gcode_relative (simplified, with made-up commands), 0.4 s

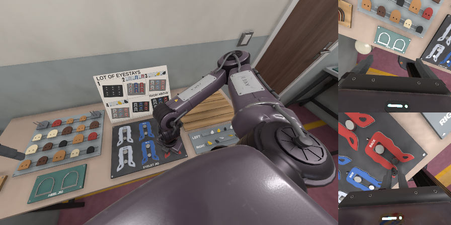R 286 -142 47, 0 -1 -100, -87 -49 1, 15. L 446 363 274, 0 0 -100, 0 -100 0, 110. Base. Head -31 53. Camera 119 -37 633, 51 -32 -80, -52 -85 0

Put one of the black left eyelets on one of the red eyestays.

T1 G91 G1 X0.3 Y13.4 Z-16.2 A0.1 B-0.1 C0.3 S7.8
T2 G91 G1 X-0.4 Y-0.4 Z0.3
